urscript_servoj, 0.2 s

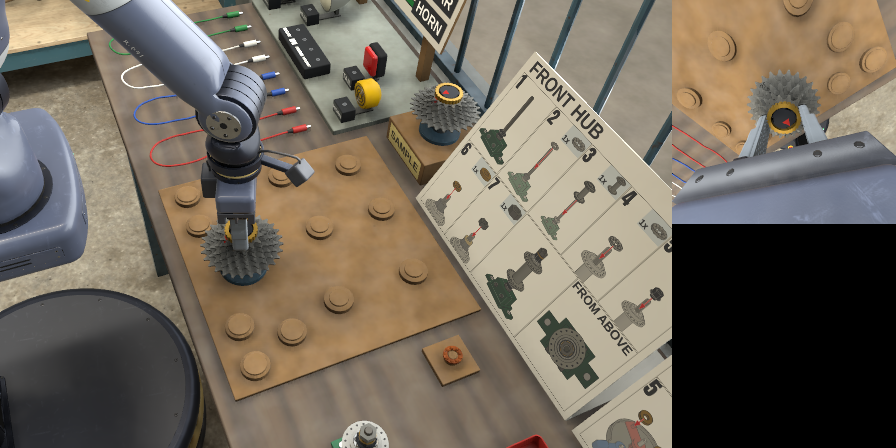R joints 32 30 107 0 42 169, 370 -190 94, 1 0 -100, -35 -94 0, 44. Torso joints 506. Base. Camera 213 -766 828, 30 56 -77, 92 -40 7
servoj([0.5524, 0.5253, 1.8729, 0.0044, 0.7368, 2.9474])
rq_move(153)
set_torso([0.506])
set_base([0.000, 0.000, 0.0000])

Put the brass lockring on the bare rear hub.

servoj([0.5584, 0.5299, 1.8717, 0.0127, 0.7400, 2.9353])
rq_move(120)
set_base([0.000, 0.000, 0.0003])
